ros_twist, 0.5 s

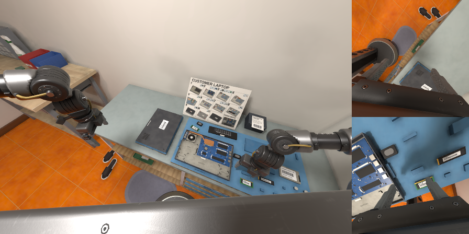R 278 -390 905, 1 0 -100, -59 -81 -1, 78. L 440 338 1091, 0 0 -100, 100 0 0, 110. Base. Camera 125 -13 1582, 62 -3 -78, -5 -100 -1

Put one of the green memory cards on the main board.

right_twist: {linear: {x: -0.087, y: -0.023, z: -0.026}, angular: {x: 0.00, y: 0.00, z: 0.31}}
right_gripper: {position: 0.078}
left_twist: {linear: {x: 0.000, y: 0.001, z: 0.000}, angular: {x: 0.00, y: 0.00, z: 0.00}}
left_gripper: {position: 0.110}
cmd_vel: {linear: {x: 0.000, y: 0.000}, angular: {z: 0.000}}
